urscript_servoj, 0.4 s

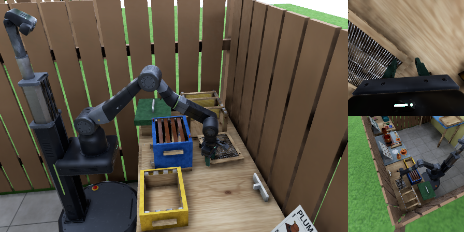R joints 8 61 57 6 59 -154, 700 -139 49, 6 9 -99, -61 -79 -11, 50. Torso joints 384. Base. Camera 483 -1147 948, 3 85 -52, 100 -5 -3
servoj([0.1472, 1.0691, 1.0022, 0.1118, 1.0231, -2.6878])
rq_move(138)
set_torso([0.384])
set_base([0.000, 0.000, 0.0000])

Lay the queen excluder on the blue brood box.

servoj([0.1465, 1.0662, 1.0078, 0.1110, 1.0167, -2.6871])
rq_move(231)
